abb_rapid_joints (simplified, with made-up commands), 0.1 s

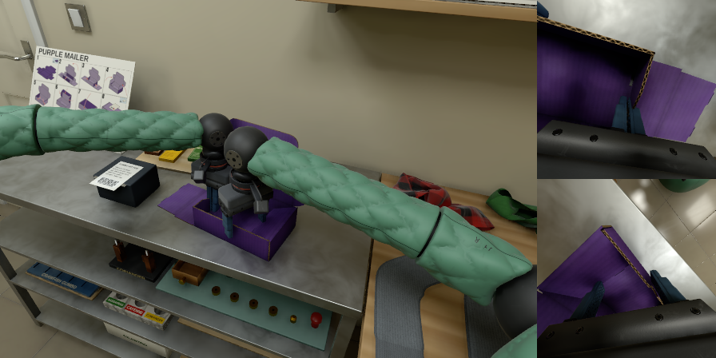R joints 93 22 -85 100 90 -93 22, 743 80 52, 7 4 -100, -83 56 -4, 80. L joints 105 41 -106 95 104 -87 45, 810 201 16, -10 2 -99, 13 99 0, 2. Torso joints 470. Base. Camera 242 -136 563, 78 26 -57, 35 -94 5
T_ROB_R: MoveAbsJ [93.1,21.6,-84.7,99.7,90.0,-92.8,22.3], v10, fine, tool0;
T_ROB_R: g_MoveTo 79.9;
T_ROB_L: MoveAbsJ [104.8,40.7,-105.7,95.3,104.3,-87.2,44.7], v10, fine, tool0;
T_ROB_L: g_MoveTo 2.2;
Set_torso [470.0];
Set_base [0.0,0.0,0.0];

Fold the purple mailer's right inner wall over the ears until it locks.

T_ROB_R: MoveAbsJ [92.5,21.6,-85.0,98.4,92.2,-94.4,20.1], v80, fine, tool0;
T_ROB_R: g_MoveTo 80.1;
T_ROB_L: MoveAbsJ [103.8,40.2,-106.5,94.5,104.8,-87.9,44.3], v100, fine, tool0;
T_ROB_L: g_MoveTo 0.0;
Set_torso [468.7];
Set_base [0.0,-0.1,0.0];
